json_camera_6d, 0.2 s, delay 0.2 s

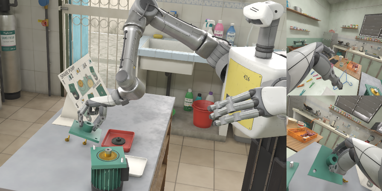R -216 117 1362, -38 90 21, -92 -39 1, 34, tips 14 25 134, 26 75 135, 6 75 135, -11 46 60. L 198 40 808, -71 39 59, 66 9 74, 104, tips 9 10 133, 25 -112 135, 7 -113 135, -11 -113 131. Base. Camera 818, 6 -92 -38
{"right": {"position": [-0.216, 0.117, 1.362], "rotation": [-0.091, 0.188, -0.978, -0.921, -0.389, 0.011], "gripper": 0.034, "thumb": [0.014, 0.025, 0.134], "index": [0.026, 0.075, 0.135], "middle": [0.006, 0.075, 0.135], "ring": [-0.011, 0.046, 0.060]}, "left": {"position": [0.198, 0.040, 0.808], "rotation": [-0.229, -0.918, 0.323, 0.665, 0.095, 0.741], "gripper": 0.104, "thumb": [0.009, 0.010, 0.133], "index": [0.025, -0.112, 0.135], "middle": [0.007, -0.113, 0.135], "ring": [-0.011, -0.113, 0.131]}, "base": [0.000, 0.000, 0.000]}

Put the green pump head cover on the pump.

{"right": {"position": [-0.159, 0.095, 1.293], "rotation": [-0.009, 0.255, -0.967, -0.946, -0.314, -0.074], "gripper": 0.019, "thumb": [0.017, 0.059, 0.122], "index": [0.024, 0.059, 0.131], "middle": [0.006, 0.059, 0.129], "ring": [-0.011, 0.046, 0.060]}, "left": {"position": [0.199, 0.040, 0.808], "rotation": [-0.229, -0.918, 0.323, 0.664, 0.095, 0.741], "gripper": 0.104, "thumb": [0.009, 0.010, 0.133], "index": [0.025, -0.112, 0.135], "middle": [0.007, -0.113, 0.135], "ring": [-0.011, -0.113, 0.131]}, "base": [0.000, 0.000, 0.000]}
